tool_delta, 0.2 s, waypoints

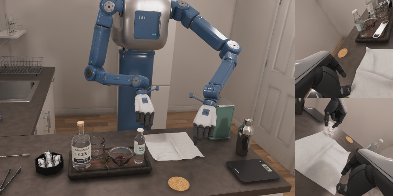R 45 721 1419, 0 100 0, 28 0 -96, 16, tips 21 40 177, 23 92 178, 8 62 106, -14 57 94, -31 55 84. L 316 694 1242, -1 100 1, 38 0 93, 16, tips 21 -40 176, 21 -93 178, 9 -62 105, -14 -57 94, -30 -56 84. Camera 797, 2 35 94, 100 -7 0

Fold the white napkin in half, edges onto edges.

R500500504500500500501t499500500i500500500m499500500r500500500l500500500 L543474506501499487499t500500500i500500500m500500500r500500499l500501499
